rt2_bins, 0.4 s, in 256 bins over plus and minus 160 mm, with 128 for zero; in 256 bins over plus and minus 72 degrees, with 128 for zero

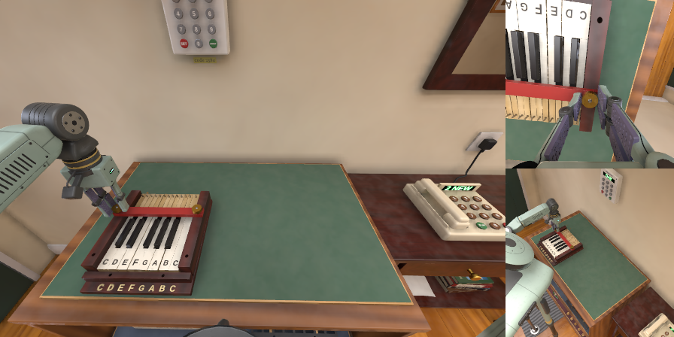R 695 167 104, 0 0 -100, 31 95 0, 27. Base. Camera 235 -34 517, 71 -31 -64, -40 -92 0

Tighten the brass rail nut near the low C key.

0 128 128 128 128 128 128 172 128 128 128
